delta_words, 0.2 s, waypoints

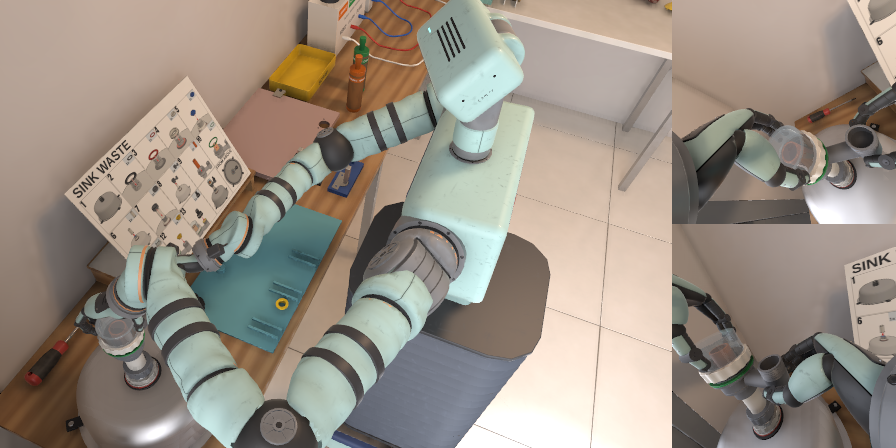R -281 832 476, -33 42 -84, -93 0 37, 24, tips 13 17 105, 18 53 105, 4 55 105. L -308 778 402, 1 100 -1, 100 -1 1, 55, tips 14 -7 104, 20 -74 105, 5 -74 105. Base. Camera 1839, 5 77 63, 100 -6 0

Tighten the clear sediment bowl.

R left 1 tipaway 0 close 15t501513498i500491497m500497499 L down 1 away 1 tipaway 1 cw 24 close 14t499486499i499507500m500508499 B500500500
